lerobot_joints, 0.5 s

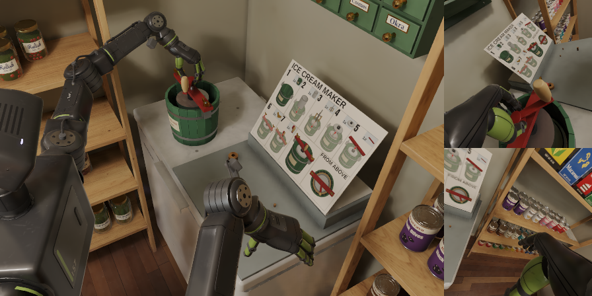R joints 101 25 -76 98 -113 95 -111, 524 -52 1147, 0 0 -100, 100 0 0, 96, tips 15 -12 123, 21 106 124, 4 106 125, -13 107 122, -28 104 102. L joints 76 95 -59 57 116 -82 -49, 350 672 1090, 4 -10 -99, -97 24 -6, 16, tips 15 -32 124, 21 -60 125, 3 -66 126, -13 -56 122, -28 -58 109. Torso joints 435. Base. Camera 384 -481 1852, 5 72 -69, 100 -7 0
{"right_j1.pos": 100.9, "right_j2.pos": 25.0, "right_j3.pos": -76.0, "right_j4.pos": 97.6, "right_j5.pos": -113.0, "right_j6.pos": 95.1, "right_j7.pos": -111.3, "right_grip.pos": 100, "right_thumb_x.pos": 14.9, "right_thumb_y.pos": -12.0, "right_thumb_z.pos": 123.1, "right_index_x.pos": 21.1, "right_index_y.pos": 105.6, "right_index_z.pos": 124.2, "right_middle_x.pos": 3.9, "right_middle_y.pos": 106.3, "right_middle_z.pos": 125.3, "right_ring_x.pos": -12.5, "right_ring_y.pos": 106.7, "right_ring_z.pos": 121.6, "right_little_x.pos": -28.2, "right_little_y.pos": 104.4, "right_little_z.pos": 102.2, "left_j1.pos": 76.3, "left_j2.pos": 95.1, "left_j3.pos": -59.4, "left_j4.pos": 57.4, "left_j5.pos": 116.2, "left_j6.pos": -82.1, "left_j7.pos": -48.6, "left_grip.pos": 16, "left_thumb_x.pos": 14.7, "left_thumb_y.pos": -32.3, "left_thumb_z.pos": 123.7, "left_index_x.pos": 21.3, "left_index_y.pos": -60.1, "left_index_z.pos": 125.3, "left_middle_x.pos": 3.4, "left_middle_y.pos": -65.7, "left_middle_z.pos": 125.9, "left_ring_x.pos": -12.8, "left_ring_y.pos": -56.4, "left_ring_z.pos": 121.9, "left_little_x.pos": -27.5, "left_little_y.pos": -57.8, "left_little_z.pos": 108.9, "t1.pos": 435.2, "forward.pos": 0.0, "left.pos": 0.0, "turn_left.pos": 0.0}

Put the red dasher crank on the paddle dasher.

{"right_j1.pos": 100.9, "right_j2.pos": 25.0, "right_j3.pos": -76.0, "right_j4.pos": 97.6, "right_j5.pos": -113.0, "right_j6.pos": 95.1, "right_j7.pos": -111.3, "right_grip.pos": 100, "right_thumb_x.pos": 14.9, "right_thumb_y.pos": -12.0, "right_thumb_z.pos": 123.1, "right_index_x.pos": 21.1, "right_index_y.pos": 105.6, "right_index_z.pos": 124.3, "right_middle_x.pos": 3.9, "right_middle_y.pos": 106.3, "right_middle_z.pos": 125.3, "right_ring_x.pos": -12.6, "right_ring_y.pos": 106.7, "right_ring_z.pos": 121.6, "right_little_x.pos": -28.2, "right_little_y.pos": 104.3, "right_little_z.pos": 102.2, "left_j1.pos": 76.2, "left_j2.pos": 93.6, "left_j3.pos": -59.6, "left_j4.pos": 54.4, "left_j5.pos": 117.5, "left_j6.pos": -84.2, "left_j7.pos": -53.9, "left_grip.pos": 1, "left_thumb_x.pos": 17.2, "left_thumb_y.pos": -54.9, "left_thumb_z.pos": 114.8, "left_index_x.pos": 20.6, "left_index_y.pos": -46.3, "left_index_z.pos": 120.2, "left_middle_x.pos": 4.4, "left_middle_y.pos": -54.5, "left_middle_z.pos": 121.6, "left_ring_x.pos": -12.8, "left_ring_y.pos": -56.4, "left_ring_z.pos": 121.9, "left_little_x.pos": -27.5, "left_little_y.pos": -57.7, "left_little_z.pos": 108.9, "t1.pos": 435.2, "forward.pos": 0.0, "left.pos": 0.1, "turn_left.pos": 0.0}
